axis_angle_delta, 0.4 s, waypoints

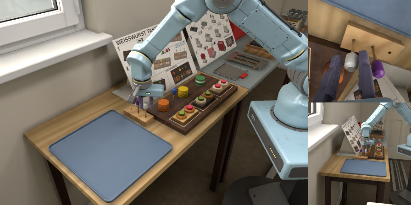R 603 -87 81, 0 0 -100, 99 -15 0, 27. Camera 586 703 647, -3 -82 -57, -100 3 0

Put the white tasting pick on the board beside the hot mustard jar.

position: 0.1 -0.1 0.1; gripper: 1.3
